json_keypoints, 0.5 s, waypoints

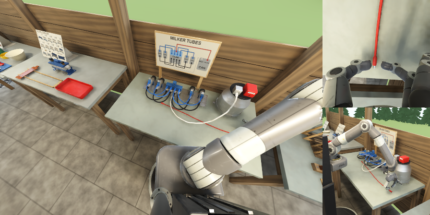R 320 -518 41, 7 -1 -100, 97 -23 7, 23, tips 0 -24 158, 30 123 159, 0 22 160, -30 125 157. Base. Head 2 56. Camera 11 159 862, 56 2 -83, 3 -100 0
{"arm": {"points": [312.5, -515.9, 160.3, 299.6, -512.5, 39.2, 341.3, -522.5, 42.1], "thumb": [0.0, -24.1, 157.6], "index": [30.3, 122.7, 158.8], "middle": [0.0, 22.1, 159.7], "ring": [-30.3, 124.7, 157.0]}, "base": [0.0, 0.0, 0.000], "head": [0.035, 0.978]}

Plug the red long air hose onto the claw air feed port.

{"arm": {"points": [311.0, -513.5, 122.9, 298.3, -508.8, 1.8, 339.5, -520.2, 4.6], "thumb": [0.0, -24.3, 157.7], "index": [30.3, 125.2, 156.4], "middle": [0.0, 22.4, 159.8], "ring": [-30.3, 124.6, 157.3]}, "base": [-0.1, 0.0, 0.000], "head": [0.035, 0.976]}
